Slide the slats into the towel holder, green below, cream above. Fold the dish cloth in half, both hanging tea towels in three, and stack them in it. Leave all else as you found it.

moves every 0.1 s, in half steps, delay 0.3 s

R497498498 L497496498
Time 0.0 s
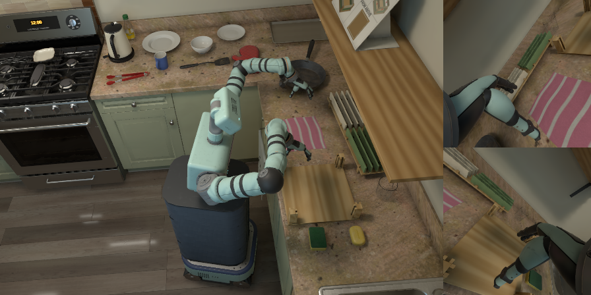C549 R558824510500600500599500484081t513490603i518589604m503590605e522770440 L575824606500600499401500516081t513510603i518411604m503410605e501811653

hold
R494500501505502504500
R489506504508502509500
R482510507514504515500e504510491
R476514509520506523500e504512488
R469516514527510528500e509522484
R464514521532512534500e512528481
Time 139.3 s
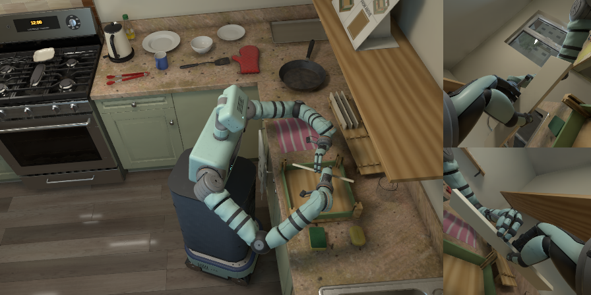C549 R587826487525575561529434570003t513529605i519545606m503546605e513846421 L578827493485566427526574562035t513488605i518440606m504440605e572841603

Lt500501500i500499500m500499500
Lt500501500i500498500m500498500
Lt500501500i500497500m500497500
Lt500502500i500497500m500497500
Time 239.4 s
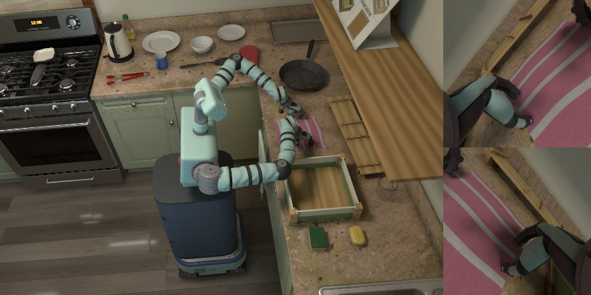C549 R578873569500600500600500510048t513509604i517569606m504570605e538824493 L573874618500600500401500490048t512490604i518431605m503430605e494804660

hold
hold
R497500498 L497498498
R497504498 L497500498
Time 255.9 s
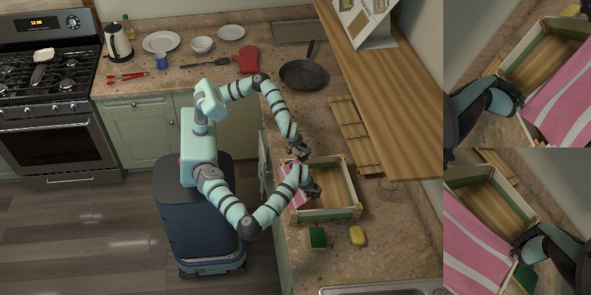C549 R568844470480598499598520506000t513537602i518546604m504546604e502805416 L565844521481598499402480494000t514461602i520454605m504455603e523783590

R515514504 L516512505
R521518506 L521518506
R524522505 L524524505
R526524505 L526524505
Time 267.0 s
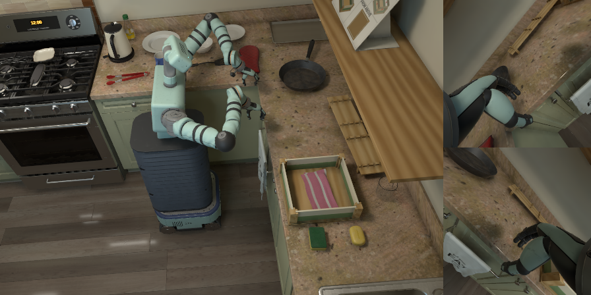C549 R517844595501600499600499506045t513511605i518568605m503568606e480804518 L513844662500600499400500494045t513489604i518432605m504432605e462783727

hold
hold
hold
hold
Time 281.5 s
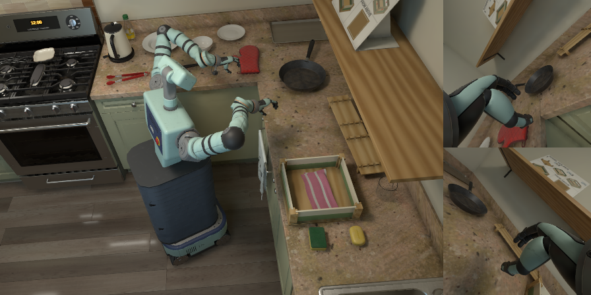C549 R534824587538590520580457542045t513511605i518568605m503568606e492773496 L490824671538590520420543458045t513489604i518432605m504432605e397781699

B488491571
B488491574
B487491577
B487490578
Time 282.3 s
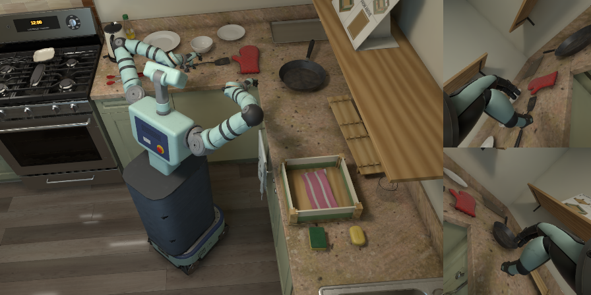C549 R514824625527590534557457570045t513511605i518568605m503568606e512773527 L441824685528590533443543430045t513489604i518432605m504432605e340781672

B486490583
B486490582
B486489582
B487489581
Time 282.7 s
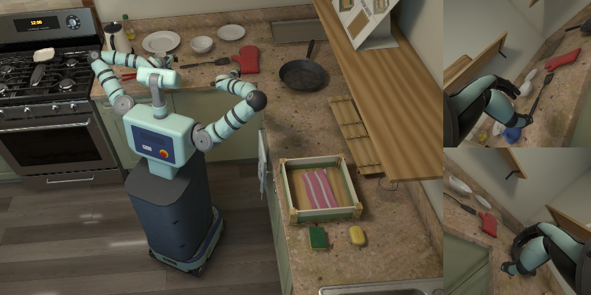C549 R491824646516590540535457583045t513511605i518568605m503568606e517773549 L404824683517590540465543417045t513489604i518432605m504432605e314781645

B487490579
B487491577
B487491575
B488491572
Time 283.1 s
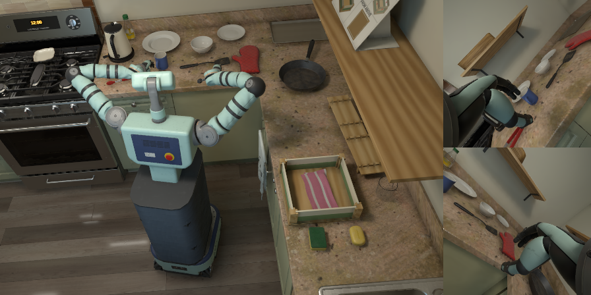C549 R467824659506590543513457589045t513511605i518568605m503568606e516773571 L373824672506590543487543411045t513489604i518432605m504432605e296781613

B489491569
B489492566
B489492562
B490493557
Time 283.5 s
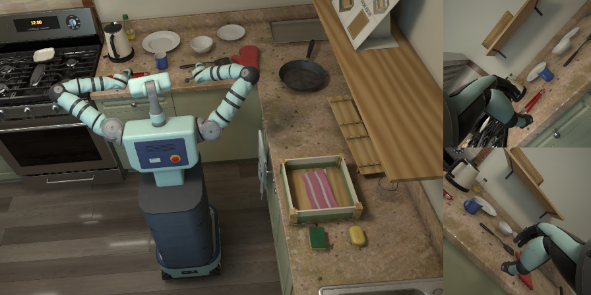C549 R442824664496590543492457590045t513511605i518568605m503568606e510773591 L348824656496590543508543410045t513489604i518432605m504432605e286781580

B491494553
B492494548
B493494543
B493495538
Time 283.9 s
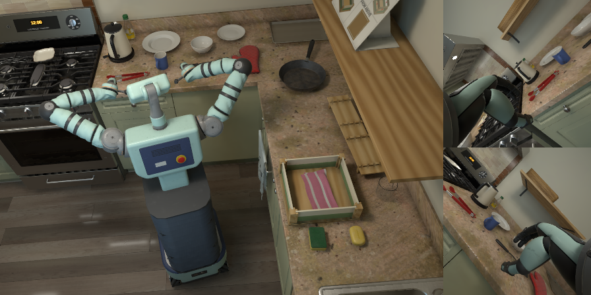C549 R422824665487590542474457586045t513511605i518568605m503568606e502773606 L331824638488590542525543413045t513489604i518432605m504432605e285781552

B494496532
B495497527
B496498521
B498498515
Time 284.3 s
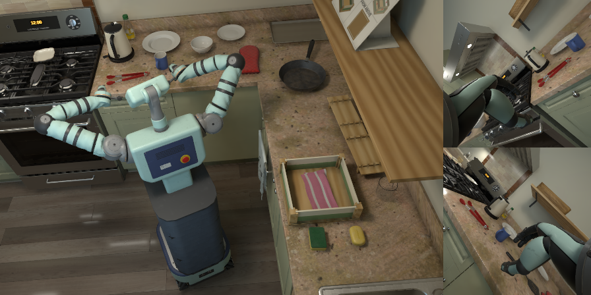C549 R409824663482590540464457583045t513511605i518568605m503568606e495773615 L321824625483590540536543417045t513489604i518432605m504432605e287781532

B499499510
hold
hold
hold
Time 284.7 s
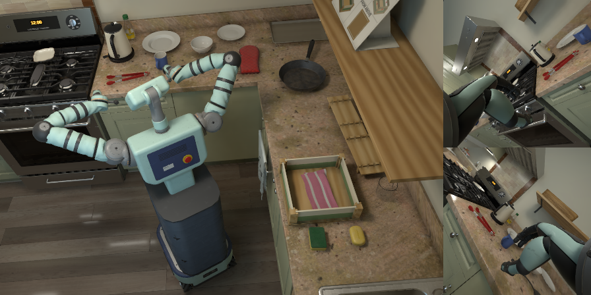C549 R400824661479590538457456579045t513511605i518568605m503568606e491773620 L316824616480590538543543421045t513489604i518432605m504432605e289781523

B500500500
B500500504
B500500511
B500500519
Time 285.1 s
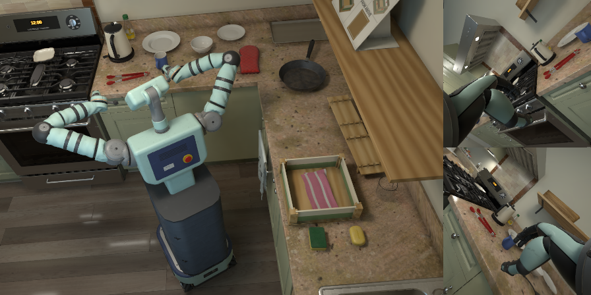C549 R399824661479590538457457579045t513511605i518568605m503568606e491773620 L316824615479590538543543421045t513489604i518432605m504432605e289781521

B500500526
B500500534
B500500541
B500500548
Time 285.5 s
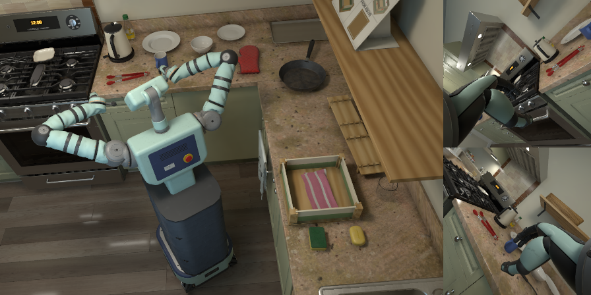C549 R394824660477590537453457577045t513511605i518568605m503568606e488773622 L312824611478590537547543423045t513489604i518432605m504432605e290781517

B500500554
B500500559
B500500564
B500500569
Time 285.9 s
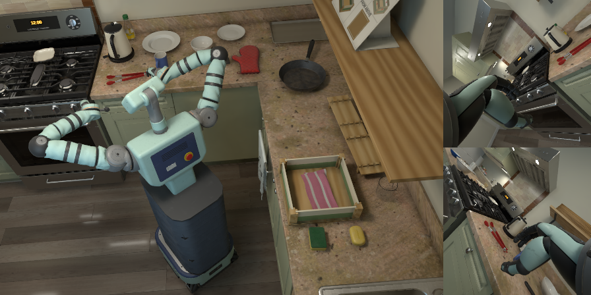C549 R376824656472590533443457570045t513511605i518568605m503568606e476773631 L302824596473590534557543430045t513489604i518432605m504432605e292781502

B500500573
B500500576
B500500579
B500500580
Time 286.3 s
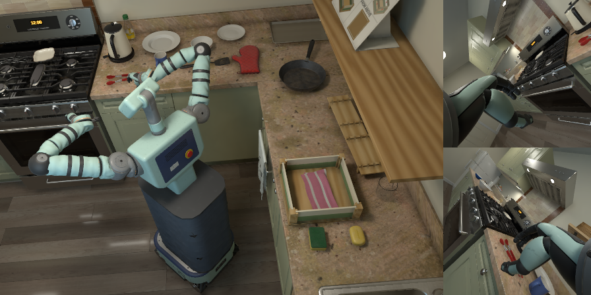C549 R352824645466590527430457557045t513511605i518568605m503568606e455773640 L292824572467590527570543443045t513489604i518432605m504432605e300781478

B500500580
B500500581
B500500581
B500500580
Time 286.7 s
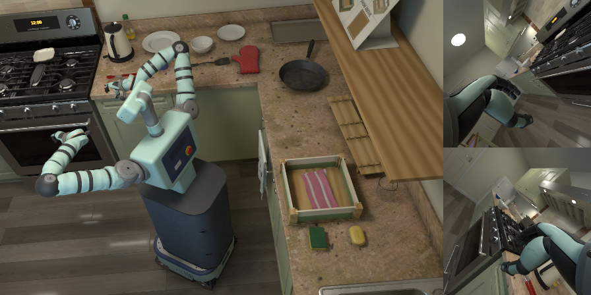C549 R329824629461590519420457541045t513511605i518568605m503568606e428773647 L286824544462590520580543459045t513489604i518432605m504432605e317781452

B500500577
B500500574
B500500570
B500500566
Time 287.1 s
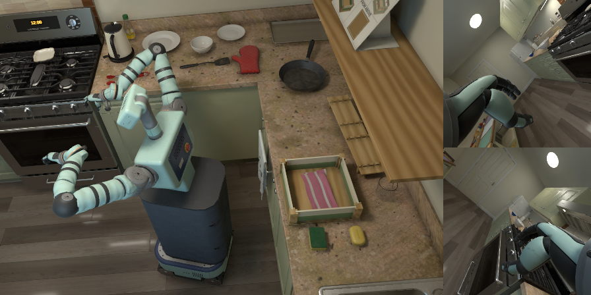C549 R305824601457590508412457517045t513511605i518568605m503568606e398773646 L287824507458590508589543483045t513489604i518432605m504432605e340781430

B500500561
B500500556
B500500550
B500500543
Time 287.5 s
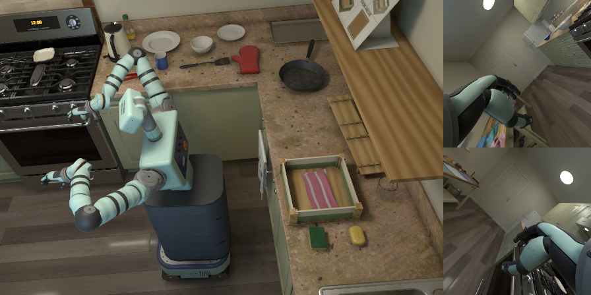C549 R293824576457590499410457498045t513511605i518568605m503568606e374773639 L295824481457590499590543502045t513489604i518432605m504432605e364781415

B500500536
B500500529
B500500522
B500500514
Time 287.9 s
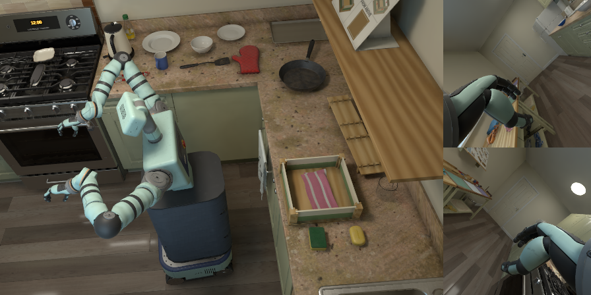C549 R288824557457590492411457484045t513511605i518568605m503568606e357773631 L304824463457590493589543515045t513489604i518432605m504432605e382781409

B500500506
hold
hold
B500500501
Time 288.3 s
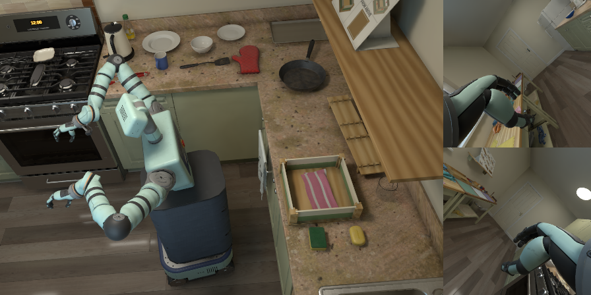C549 R287824550458590490412457479045t513511605i518568605m503568606e350773627 L308824457458590490588543520045t513489604i518432605m504432605e391781407

B500500507
B500500515
B500500524
B500500533
B500500542
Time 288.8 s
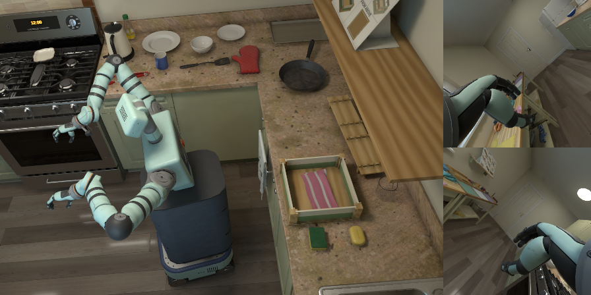C549 R286824548458590489413457478045t513511605i518568605m503568606e349773626 L309824456458590490588543521045t513489604i518432605m504432605e393781406

B500500550
B500500556
B500500562
B500500568
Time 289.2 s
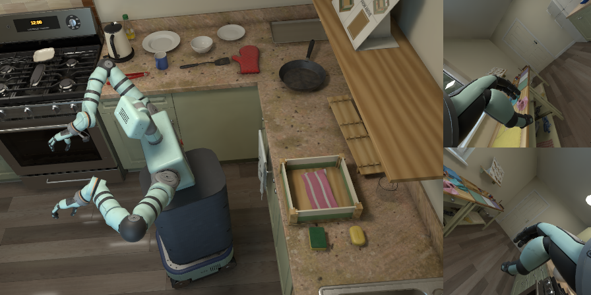C549 R285824533460590484416457468045t513511605i518568605m503568606e340773619 L319824444460590485584543532045t513489604i518432605m504432605e405781405

B500500572
B500500575
B500500578
B500500580
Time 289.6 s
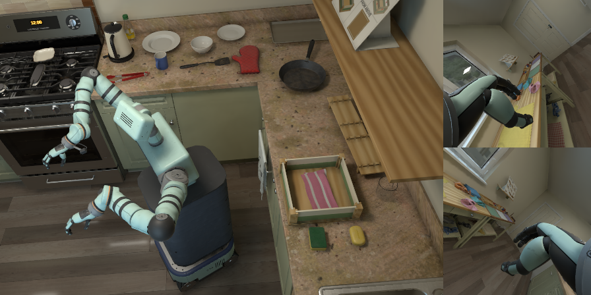C549 R287824511463590478422457454045t513511605i518568605m503568606e325773603 L335824428463590478578543546045t513489604i518432605m504432605e429781405

B500500579
B500500578
B500500576
B500500573
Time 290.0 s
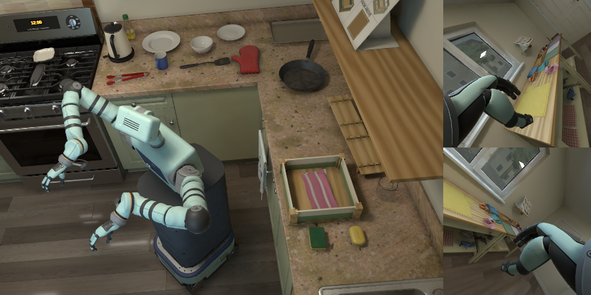C549 R297824477470590468438457435045t513511605i518568605m503568606e310773579 L365824410470590469563543565045t513489604i518432605m504432605e459781412

B500500569
B500500565
B500500559
B500500552
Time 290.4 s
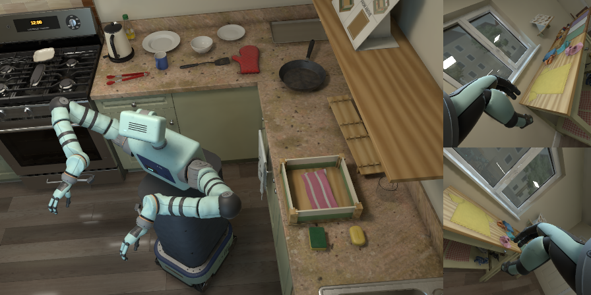C549 R313824451478590462454457422045t513511605i518568605m503568606e302773553 L395824402478590463546543578045t513489604i518432605m504432605e486781425

B500500544
B500500537
B500500528
B500500519
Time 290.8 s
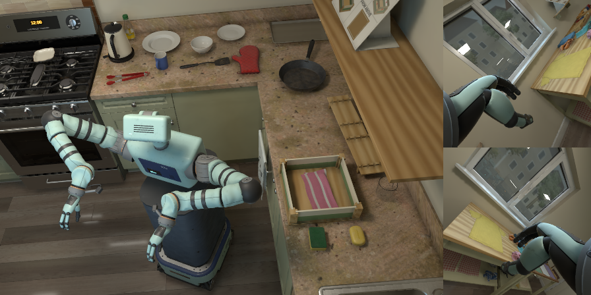C549 R329824434485590459469457416045t513511605i518568605m503568606e300773532 L418824400485590460532543584045t513489604i518432605m504432605e504781440

B500500510
hold
hold
hold
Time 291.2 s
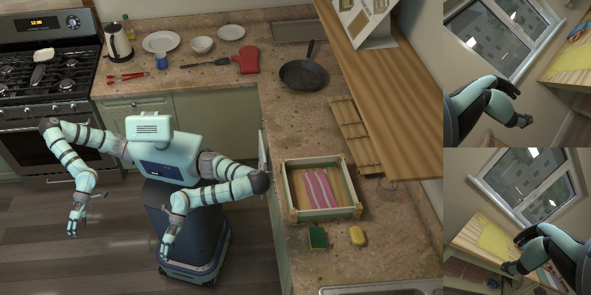C549 R336824427488590458475457413045t513511605i518568605m503568606e300773521 L428824401488590459525543587045t513489604i518432605m504432605e512781448

hold
hold
hold
B500500503
B500500508
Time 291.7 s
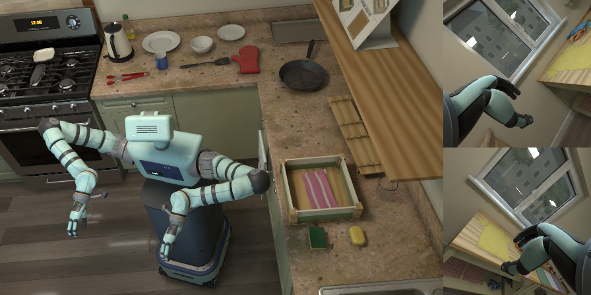C549 R336824427489590458475457413045t513511605i518568605m503568606e300773520 L428824401488590458525543587045t513489604i518432605m504432605e513781449

B500500514
B500500519
B500500525
B500500530
B500500535
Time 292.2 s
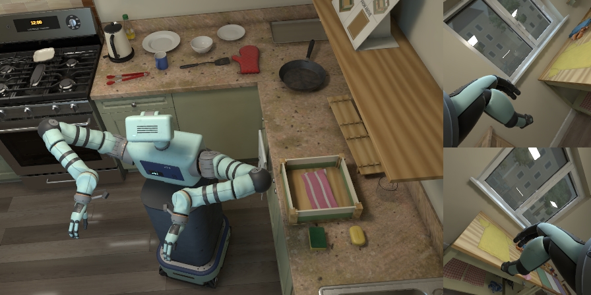C549 R338824426489590458477457413045t513511605i518568605m503568606e300773518 L430824401489590458524543587045t513489604i518432605m504432605e515781451

B500500540
B500500545
B500500550
B500500554
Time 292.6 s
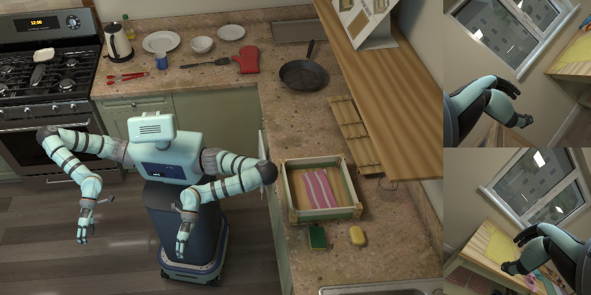C549 R349824419493590457485457411045t513511605i518568605m503568606e302773507 L443824403493590457515543589045t513489604i518432605m504432605e521781461

B500500559
B500500563
B500500566
B500500569
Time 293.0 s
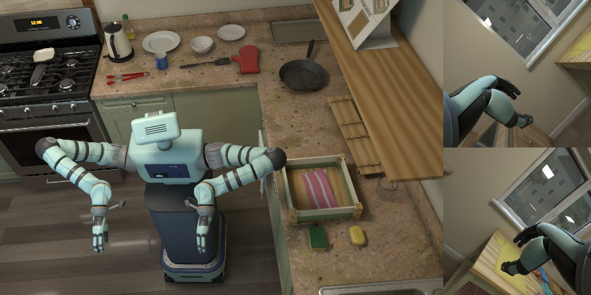C549 R364824411499590457497457410045t513511605i518568605m503568606e307773490 L459824408498590457503543590045t513489604i518432605m504432605e531781478

B500500572
B500500575
B500500578
B500500580
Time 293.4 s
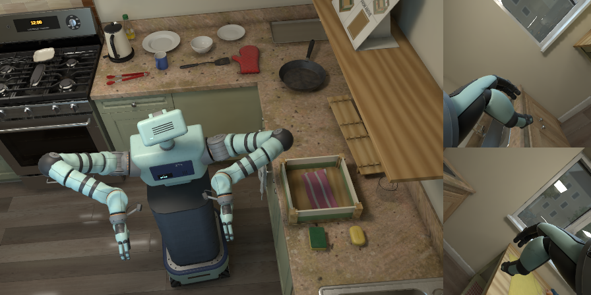C549 R389824403508590457515457411045t513511605i518568605m503568606e318773469 L483824419507590457485543589045t513489604i518432605m504432605e539781502

B500500581
B500500582
B500500583
B500500584
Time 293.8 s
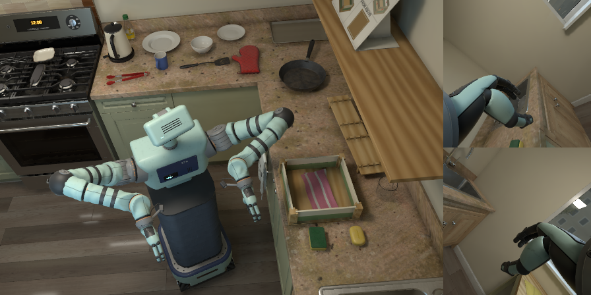C549 R424824401519590461538457418045t513511605i518568605m503568606e335773447 L510824441518590461462543582045t513489604i518432605m504432605e543781533

B500500584
B500500584
B500500582
B500500582
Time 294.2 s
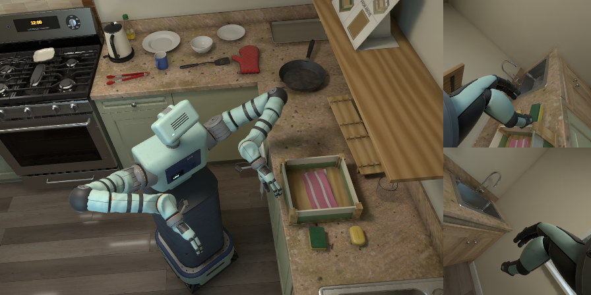C549 R457824407528590467558457431045t513511605i518568605m503568606e359773429 L530824468528590467442543569045t513489604i518432605m504432605e538781565

B500500580
B500500578
B500500576
B500500574
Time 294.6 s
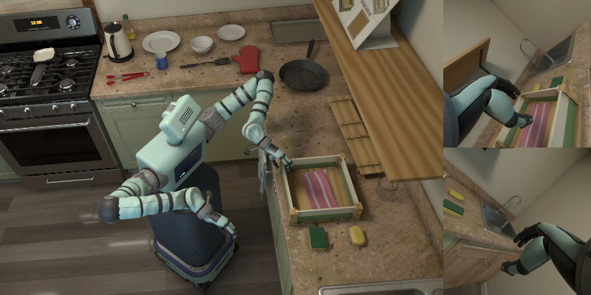C549 R487824422536590475574457448045t513511605i518568605m503568606e387773418 L543824499535590475427543552045t513489604i518432605m504432605e525781595

B500500571
B500500568
B500500565
B500500561
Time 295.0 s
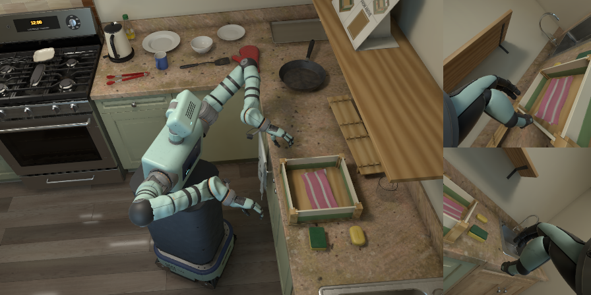C549 R511824442540590484584457467045t513511605i518568605m503568606e415773415 L547824530540590484416543533045t513489604i518432605m504432605e507781619

B500500557
B500500552
B500500548
B500500543
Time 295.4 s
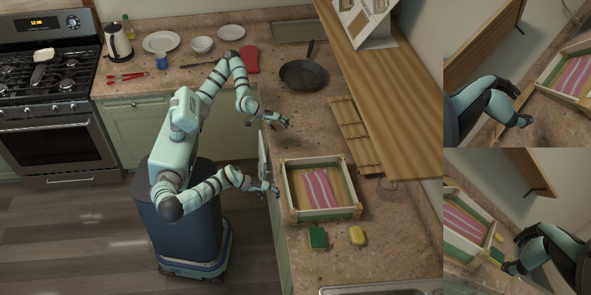C549 R527824463543590493589457485045t513511605i518568605m503568606e438773417 L544824557543590492411543516045t513489604i518432605m504432605e487781636

B500500538
B500500533
B500500528
B500500522
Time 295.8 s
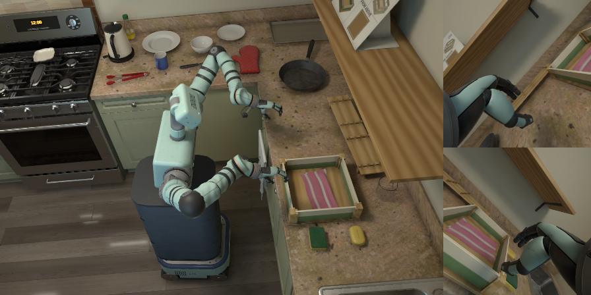C549 R536824481543590499590457498045t513511605i518568605m503568606e455773422 L539824576543590499410543502045t513489604i518432605m504432605e471781646

B500500517
B500500511
B500500505
hold
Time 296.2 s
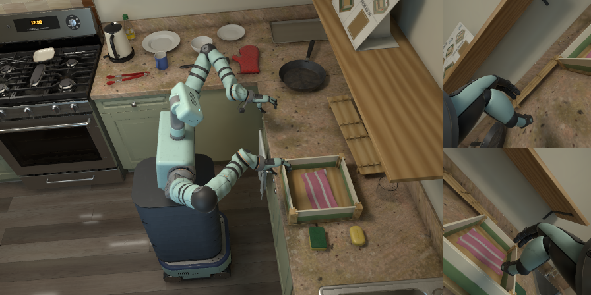C549 R540824491543590503590457505045t513511605i518568605m503568606e465773426 L535824586543590502410543495045t513489604i518432605m504432605e460781650

hold
B500500500
B500500503
B500501507
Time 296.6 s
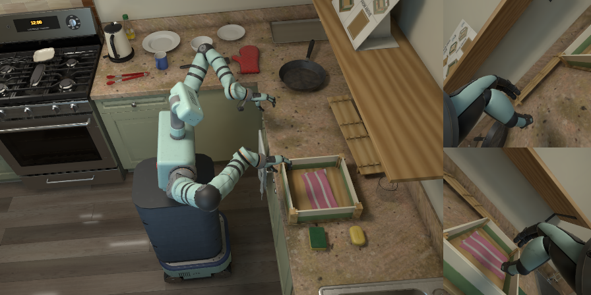C549 R541824494543590504590457508045t513511605i518568605m503568606e467773427 L533824589543590504410543492045t513489604i518432605m504432605e458781651

B501501511
B501501516
B501502521
B501503525
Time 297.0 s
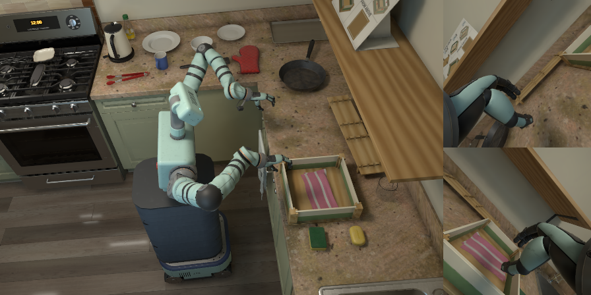C549 R542824496543590505590457509045t513511605i518568605m503568606e468773428 L532824591543590504410543491045t513489604i518432605m504432605e456781652

B501503529
B502503533
B502504538
B502504542
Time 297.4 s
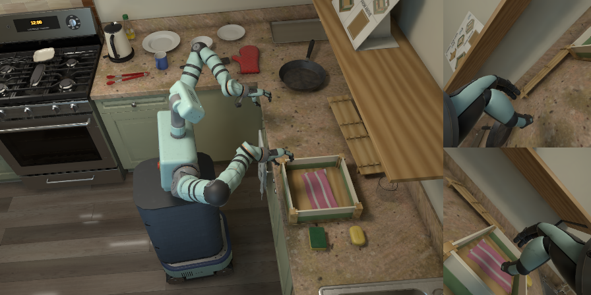C549 R544824506543590508589457515045t513511605i518568605m503568606e475773432 L528824600543590507411543485045t513489604i518432605m504432605e449781655

B502505546
B502505549
B502505553
B503506557
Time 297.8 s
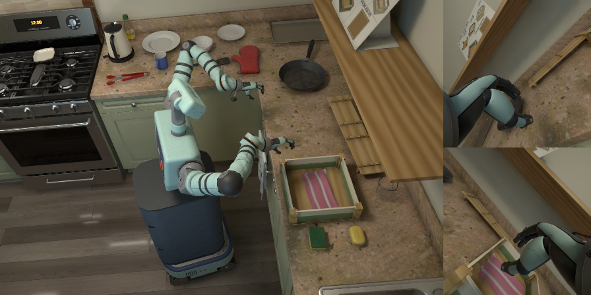C549 R547824524541590513586457526045t513511605i518568605m503568606e487773441 L520824615541590512414543474045t513489604i518432605m504432605e435781659

B503506560
B503506563
B503507566
B503507569
